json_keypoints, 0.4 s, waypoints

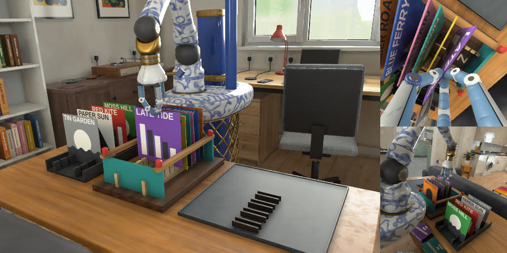R 495 149 242, -6 0 -100, 100 -1 -6, 0, tips 0 -9 147, 6 5 146, -6 5 146. Base. Camera 1295 792 502, -80 -52 -30, -53 85 -4
{"arm": {"points": [502.6, 149.5, 361.9, 484.7, 149.3, 242.8, 505.0, 149.2, 241.5], "thumb": [0.0, -9.4, 146.6], "index": [6.2, 4.6, 145.9], "middle": [-5.6, 4.7, 146.0]}, "base": [0.0, 0.0, 0.000]}

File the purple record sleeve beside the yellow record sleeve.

{"arm": {"points": [504.2, 150.9, 343.9, 486.6, 150.0, 224.8, 506.5, 150.6, 223.5], "thumb": [0.0, -3.4, 144.1], "index": [-0.3, 0.6, 141.9], "middle": [0.4, 0.2, 142.0]}}
